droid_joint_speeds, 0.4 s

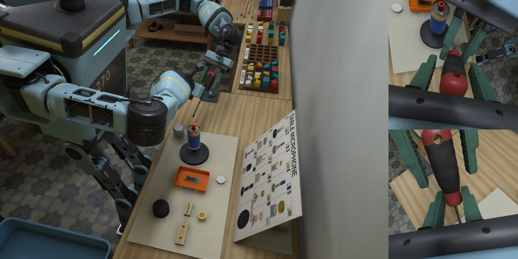R joints 98 8 -106 107 -142 45 -118, 400 160 234, 37 64 -67, 88 -48 2, 26. L joints 104 52 -104 98 -49 69 -75, 414 185 265, -30 -57 -76, -93 34 11, 53. Torso joints 502. Base. Camera 582 -687 889, -18 68 -71, 97 24 -2

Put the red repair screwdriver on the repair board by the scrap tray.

[0.00, 0.00, 0.00, 0.00, 0.00, 0.00, 0.00, 1.00, 0.02, 0.01, 0.01, -0.01, 0.01, 0.04, 0.00, 0.45, 0.000, 0.000, 0.000, 0.000]
